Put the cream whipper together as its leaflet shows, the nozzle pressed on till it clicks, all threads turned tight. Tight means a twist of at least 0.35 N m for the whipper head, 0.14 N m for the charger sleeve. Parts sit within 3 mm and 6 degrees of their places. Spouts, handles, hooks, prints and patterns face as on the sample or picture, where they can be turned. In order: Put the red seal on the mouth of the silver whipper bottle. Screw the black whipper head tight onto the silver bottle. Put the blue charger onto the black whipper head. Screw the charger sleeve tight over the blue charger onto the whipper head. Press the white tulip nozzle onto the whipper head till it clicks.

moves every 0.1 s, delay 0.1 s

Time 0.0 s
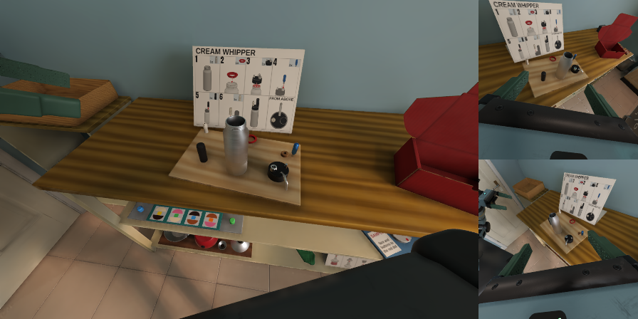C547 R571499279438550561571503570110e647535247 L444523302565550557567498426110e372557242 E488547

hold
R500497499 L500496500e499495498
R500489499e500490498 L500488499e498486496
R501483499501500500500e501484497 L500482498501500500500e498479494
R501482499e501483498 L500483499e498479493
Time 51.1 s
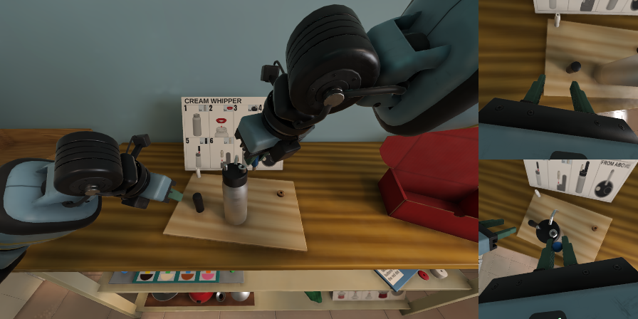C538 R507553316476587544588500548016e597506279 L455584318512588546597500474049e387578272 E500538

R495501503
hold
hold
hold
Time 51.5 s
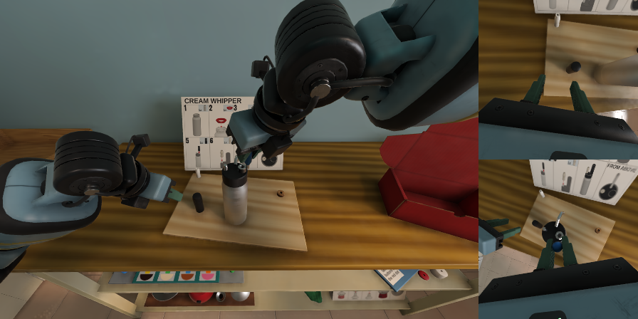C538 R504553316475587543586500551016e595506280 L455584318512588546597500474049e387577272 E500538

R499501504
R497502507501500501500
R495504510
R494505512
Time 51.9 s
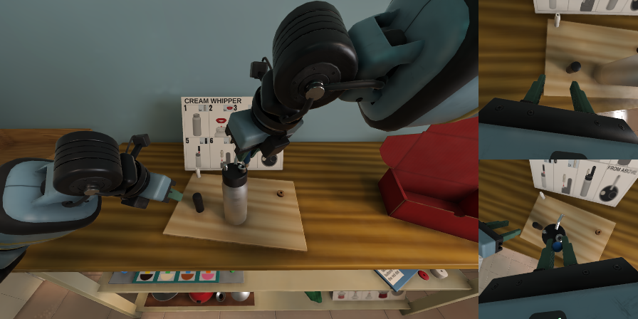C538 R503553318474586544586500551016e594506281 L455584318512588546597500474049e387577272 E500538

R495505509
R497503505
R499501502
hold
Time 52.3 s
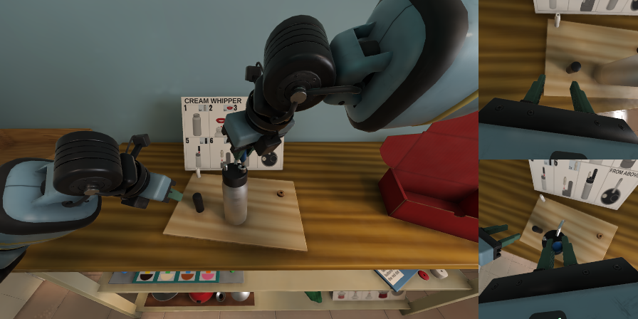C538 R501555322474586544586500551016e592508283 L455584318512588546597500474049e387577272 E500538

hold
R500502500
R500504500
R500505500499501499500
R500505500
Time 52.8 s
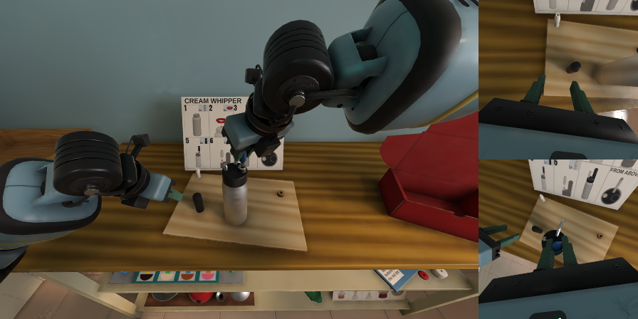C538 R501556322474586544586500551016e592508283 L455584318512588546597500474049e387577272 E500538

R500506500
R500506500
R500506501
R500506501
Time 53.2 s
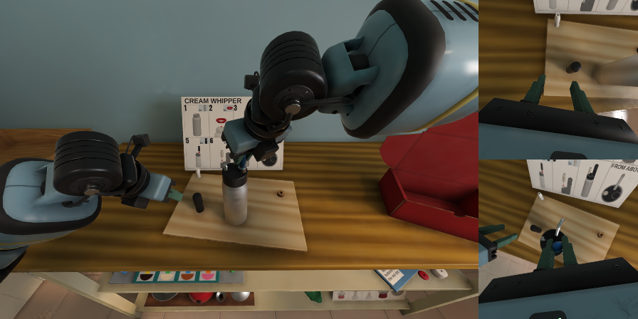C538 R501559322475586543587500550016e592509284 L455584318512588546597500474049e387577272 E500538

R500500500
hold
hold
hold
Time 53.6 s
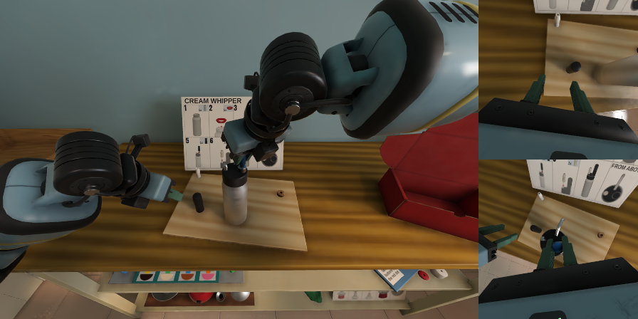C538 R501559322475587543587500550016e592509284 L455584318512588546597500474049e387577272 E500538

hold
hold
R500500500500500500540 L500500500500499500500
R500500500500500500540 L502500501497495498500e501494504
R501499500500500500540 L505500503494489496500e504488509
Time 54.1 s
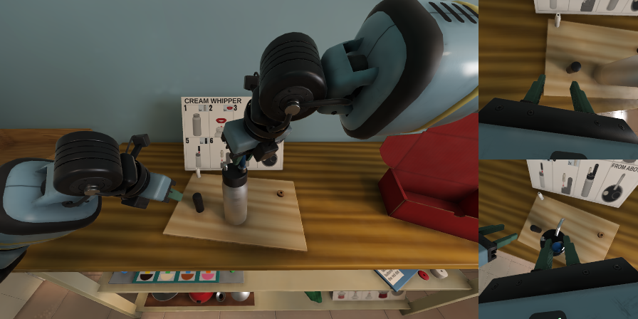C538 R501559322475587543587500550028e592509284 L455584318512588546597499476049e387577272 E500538

R502495498500499500540 L508501505489481494500e507482514
R503492495501499501540 L512501507485473492500e511475519
R505491493503497502540 L515501509482464491500e514466522
R508493492506495504531 L517501509480458492500e517460523
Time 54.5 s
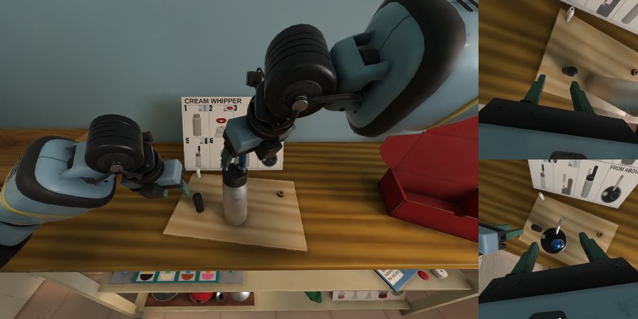C538 R502556320474586544586500551086e593508283 L459584320508594532599488511049e390570278 E500538

R511500493510492507500 L516503509481457495500e518461520
R512509493514489510500 L515506509483460498500e518466516
R513521495517486513500 L512508507487468500500e516472512
R513528496519484516500 L508510505490476501500e513480508
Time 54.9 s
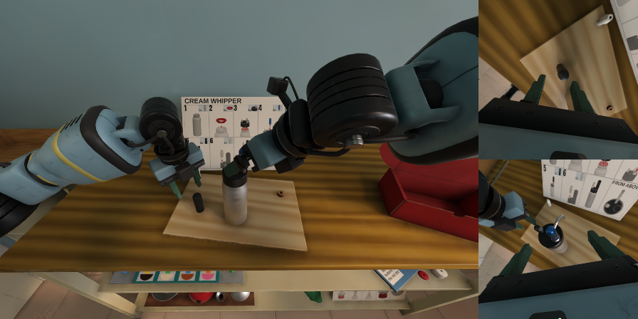C538 R507558317457573553578500563110e605513279 L466586324502600508572493569049e398553287 E500538

R513532495518483518500 L504510503494485500500e507492504
R513530494517483519500 L502508501498493500500
R511528495515484518500 L500506499
R508524496513486517500 L500502500500499500500
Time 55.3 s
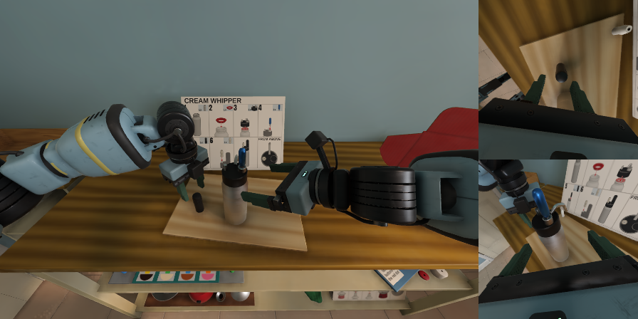C538 R512571315426542553559501581110e626537269 L468590325500600500557500582049e401548289 E500538

R503521497510488515500
R498518499508490513500
R495512502505493509500
R493507503503496505500
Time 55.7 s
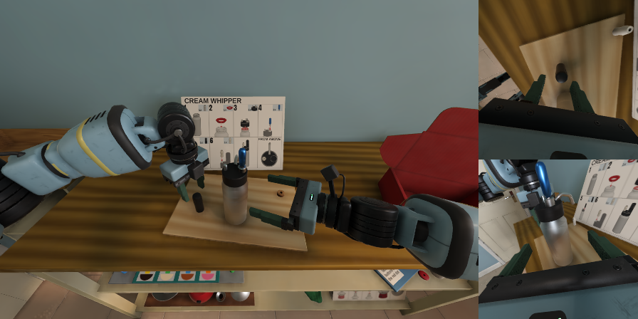C538 R513579313412518544544500590110e633559260 L468590325500600500557500582049e402549289 E500538

R494502503501498503500
hold
R500500500500500500500
hold
R500500500
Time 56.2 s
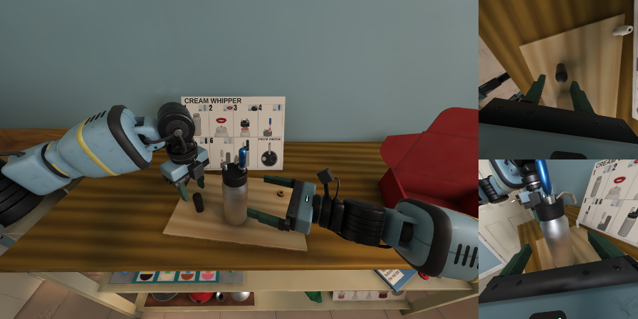C538 R511580314410514541542500591110e632564260 L468590325500600500557500582049e402549289 E500538

R496500501 L500503501
R491500502 L501507502500501500500
R483501505e487512512 L502513503
R476502508500500499500e480519517 L502517503
